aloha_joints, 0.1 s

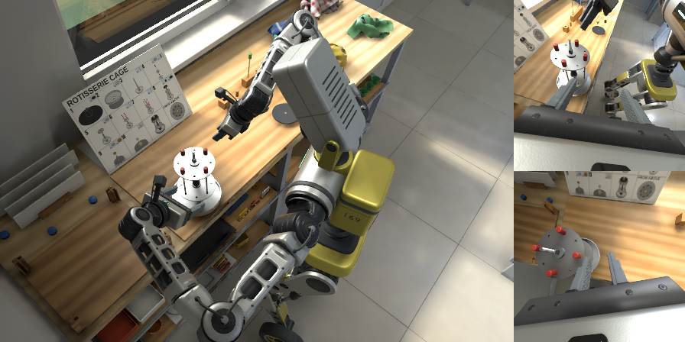R joints 125 25 -104 124 -94 75 -88, 399 -36 272, 51 6 -86, 13 -99 1, 30. L joints 129 81 -119 108 151 -79 107, 351 237 312, -10 -81 -57, -99 13 0, 80. Torso joints 407. Base. Camera -8 722 1276, 19 -55 -81, -91 -42 7
[2.246, 1.407, -2.079, 1.877, 2.630, -1.378, 1.861, 0.73, 2.179, 0.433, -1.811, 2.156, -1.643, 1.302, -1.531, 0.28, 0.407, 0.000, 0.000, 0.000]

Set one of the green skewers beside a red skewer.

[2.247, 1.407, -2.078, 1.878, 2.630, -1.378, 1.862, 0.73, 2.205, 0.562, -1.869, 2.221, -1.656, 1.348, -1.463, 0.28, 0.407, 0.000, 0.000, 0.000]
